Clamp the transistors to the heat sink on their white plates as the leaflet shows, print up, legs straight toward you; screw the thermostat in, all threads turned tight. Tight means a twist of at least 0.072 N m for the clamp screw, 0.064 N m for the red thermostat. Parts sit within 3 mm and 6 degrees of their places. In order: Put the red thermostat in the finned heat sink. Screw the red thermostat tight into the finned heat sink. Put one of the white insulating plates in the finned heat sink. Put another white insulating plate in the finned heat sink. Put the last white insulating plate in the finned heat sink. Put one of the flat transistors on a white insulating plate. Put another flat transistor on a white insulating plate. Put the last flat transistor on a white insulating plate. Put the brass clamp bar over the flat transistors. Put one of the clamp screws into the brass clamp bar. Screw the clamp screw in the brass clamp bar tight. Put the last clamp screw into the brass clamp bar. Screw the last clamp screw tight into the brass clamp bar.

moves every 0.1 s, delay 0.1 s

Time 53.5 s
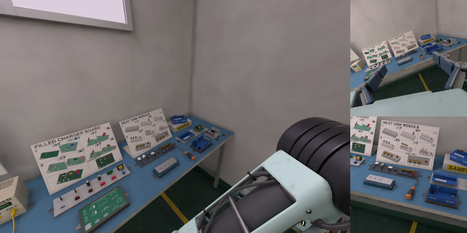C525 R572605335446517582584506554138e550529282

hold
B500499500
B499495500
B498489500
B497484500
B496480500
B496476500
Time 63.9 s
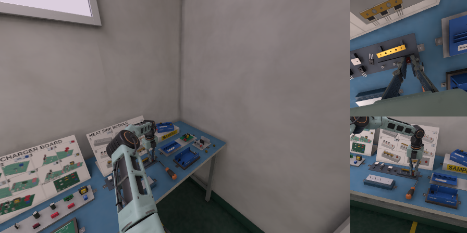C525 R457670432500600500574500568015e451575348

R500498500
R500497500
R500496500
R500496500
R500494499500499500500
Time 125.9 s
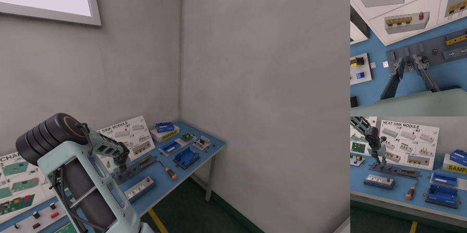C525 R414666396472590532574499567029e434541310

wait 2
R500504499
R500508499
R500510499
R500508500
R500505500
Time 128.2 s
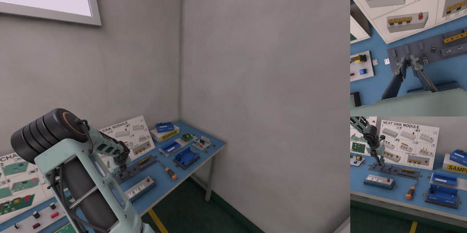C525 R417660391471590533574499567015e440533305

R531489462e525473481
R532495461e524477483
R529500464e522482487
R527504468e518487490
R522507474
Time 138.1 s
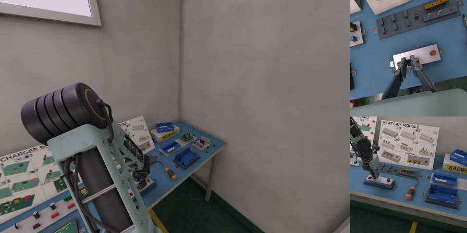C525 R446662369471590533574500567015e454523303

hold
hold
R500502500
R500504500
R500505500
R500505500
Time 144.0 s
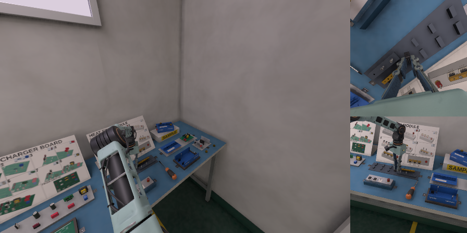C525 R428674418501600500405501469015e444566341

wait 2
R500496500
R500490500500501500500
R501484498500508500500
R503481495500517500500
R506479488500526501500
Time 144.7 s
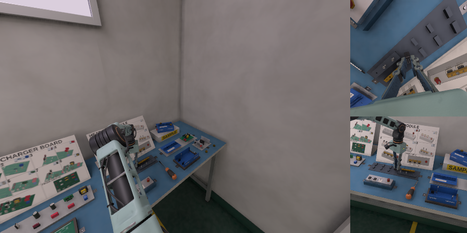C525 R429669418501600500403501477015e444562338

R511479481499532500500
R514482475499537500500
R517486472499540500500e491476474
R518489469499544500500
R518491468499546500500
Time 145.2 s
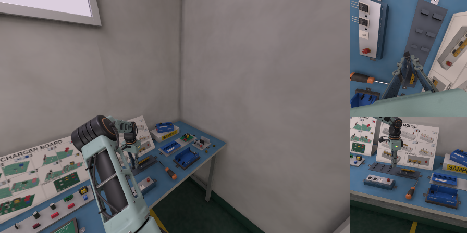C525 R436659405500600500410499544015e441548325

R519494468499547499500
R519496468499549499500
R518498468499549500500
R518500468499548500500e490493476
R518501469499547500500e488497478
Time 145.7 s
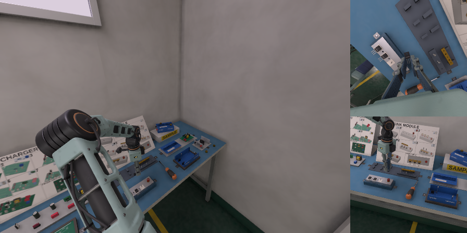C525 R446657388500600501480499598015e437540311

R516502472499544499500
R514504476498541499500
R512506480499538499500
R509507485499534500500
R506507489499528500500
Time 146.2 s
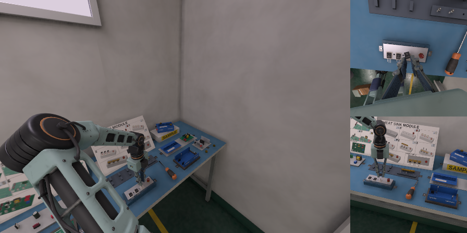C525 R454658374501600500556499583015e432540304

R504506495499518500500
R501505498500508499500
R500503500500503500500
R500502500500501500500
hold
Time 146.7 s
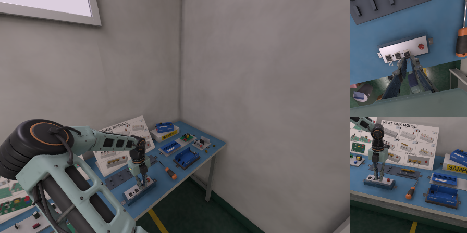C525 R455661372501600499574500567015e430542304

hold
hold
R500501500
hold
R500502500
R500503500
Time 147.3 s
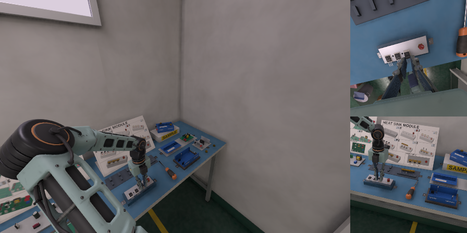C525 R455661372501600499574500567015e430542304

R500503500
R501502500
hold
R500500500
hold
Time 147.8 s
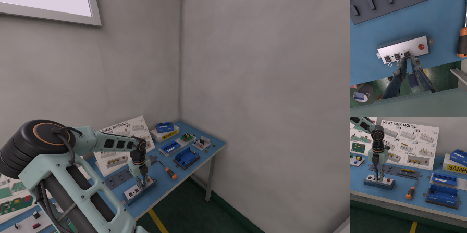C525 R455662372501600499574500567015e430542304

hold
R500502500
R500505500
R500506500
R500505500
hold
R500501500501500500510
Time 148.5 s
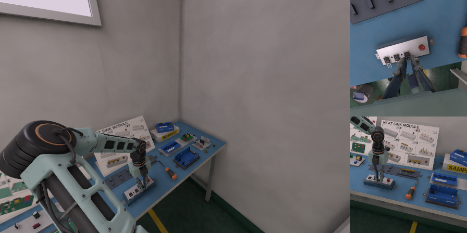C525 R455665372501600499574500567015e429544305

R500500500501500500505
R500500500
hold
hold
hold
R500492501
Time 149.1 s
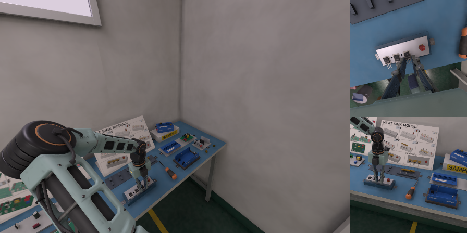C525 R455665372501600500574499567020e429543305

R499485505500500501500
R495484519503500503500
R492488535505499505540
R490492547506499506540e506508522
R489496552507499507540
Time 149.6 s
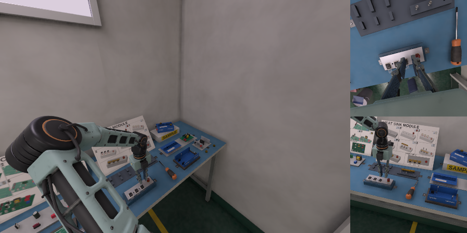C525 R452658386495600506573500568029e432543310

R487499553508499507540
R487500555509498508540
R487503555509498509540
R488506554509499509537
R488509551509499508500
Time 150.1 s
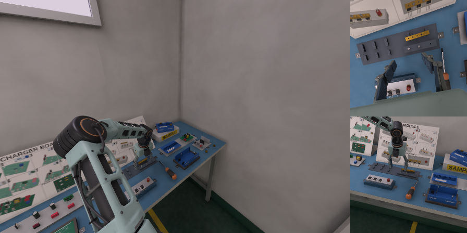C525 R445659415480596520571500570098e439551326

R489511546509499508500
R492515536509499507500
R494517526508499506500e508515516
R496514514505499505500e505511510
R499510504503500503500
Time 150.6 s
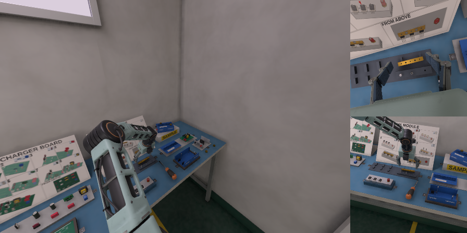C525 R441667432469590530570500572107e444560337

R500506501
hold
hold
R500501499
hold
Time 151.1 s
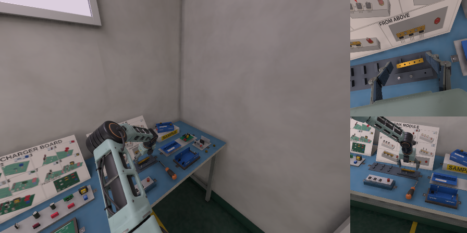C525 R441669433468589532570500571107e445560338

hold
hold
R500504500
R500508499500499500500
R500509499
R500507500
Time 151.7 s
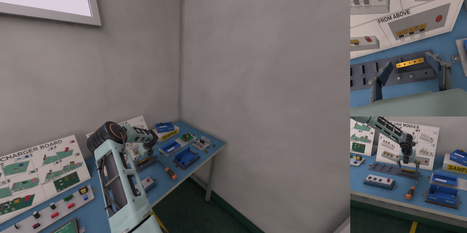C525 R441671432468589532569500572107e445561338

R500505500
hold
hold
R500500500500500500460
R500500500500500500460
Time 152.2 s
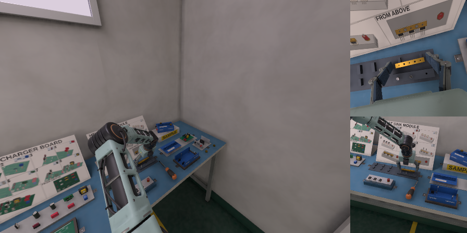C525 R441672432468589532569500572104e445562339

R500500500500500500460
R500500500500500500460
R500500500500500500490
R500500500500500500490
R500500500500500500490
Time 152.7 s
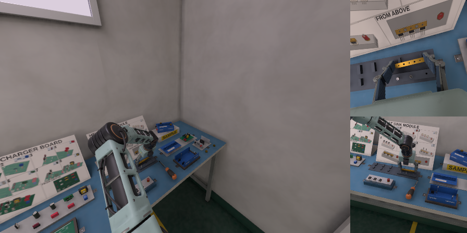C525 R441672432468589532569500572091e445562339

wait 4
R500493500
R500486498
R501479490500501500500
R501476480
R502478467
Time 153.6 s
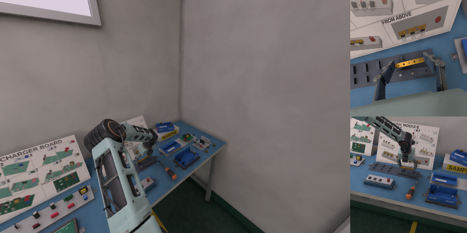C525 R442664428468589532570499571091e445554334

R502483458499501500500e495468470
R503488453e496469468
R503492451499501499500e499471469
R503495451e502472470
R503497450499501500500e505474471
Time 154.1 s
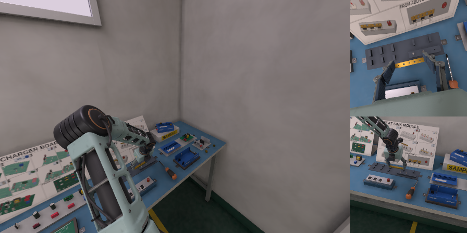C525 R443658403469589533572499570091e444537317

R503499450499501500500e507477472
R503501451499501500500e508479474
R503503455e508483477
R503505460499501500500
R502507468
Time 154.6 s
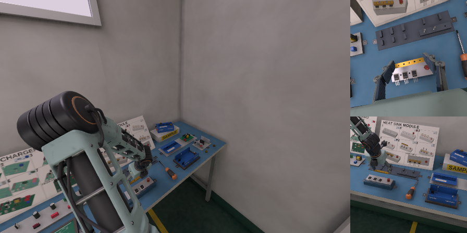C525 R444658378469589534573499568091e448526303

R501508476
R501508486
R501507494
R500505498
hold
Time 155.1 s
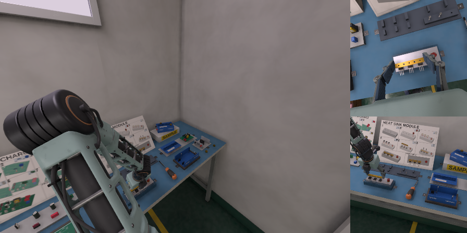C525 R445662370469589534573500568091e447526302

R500500500500501500500
R500500500
hold
hold
R500501500
hold
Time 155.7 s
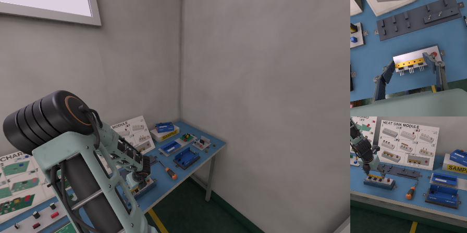C525 R445662370469589534574500568091e447527302

R500502500
R500502500
R500502500
R500502500
hold
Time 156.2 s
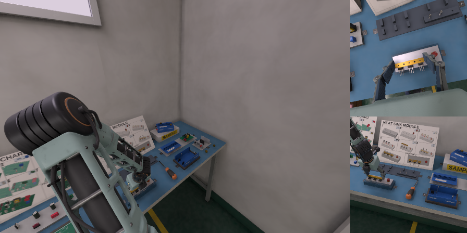C525 R445663370469589534574500568091e446528303

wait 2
R500501500
R500502500
R500502500
R501502500
hold
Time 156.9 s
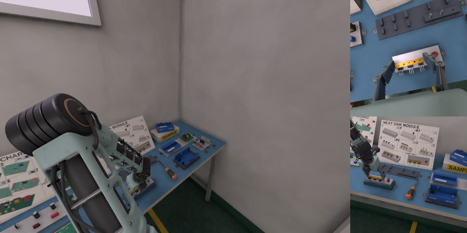C525 R445664370469589534574500568091e445529303

R500501500500501499510
R500500500500501499507
R499500500500500500500
R500500500
hold
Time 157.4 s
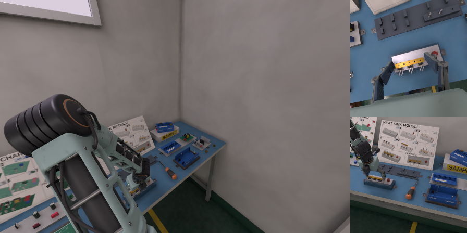C525 R445665370470589534574499567098e445529303

hold
R500492501
R499485504499500499500
R498484517496500497500e510493499
R496488533494500495460e497505508
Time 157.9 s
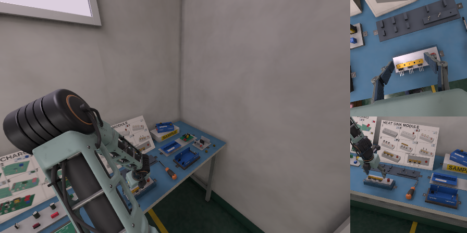C525 R444660374472590532574500567098e448525302

R495492546493500493460e482520517
R495496551491500492460e472533524
R496500553490500491460e471542531
R496503552490500491460e477547536
R496506549491500491460
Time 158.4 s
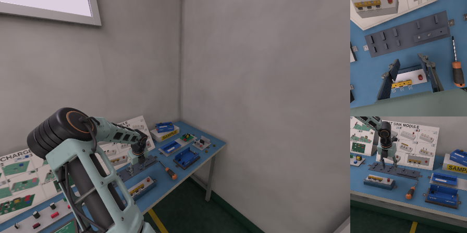C525 R442658403489599512574500567040e436544317

R496509545492500492500
R496512536493500493500
R497513525494500494500
R497512514496499496500
R498510506
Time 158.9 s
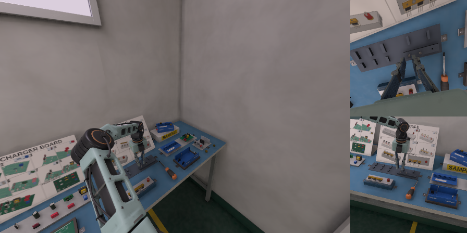C525 R441665417501600499574500568021e436567334

R499505501500500500500
R499501500
hold
R500501500
hold
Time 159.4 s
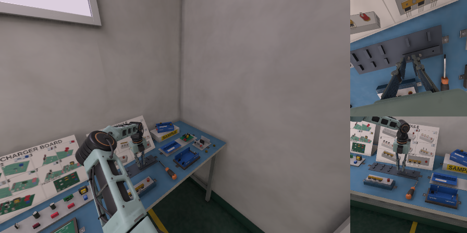C525 R441666418501600499574500567021e436568335

hold
hold
R500503500
R500506501
R500507501
R500505500
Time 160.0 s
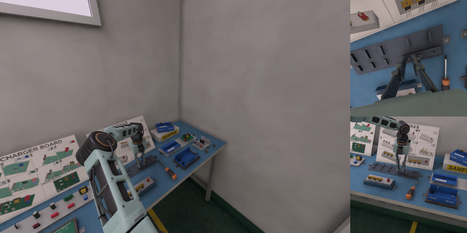C525 R441668418501600499574500568021e436569335

R500503500
R500502500
hold
R500500500500500500486
hold
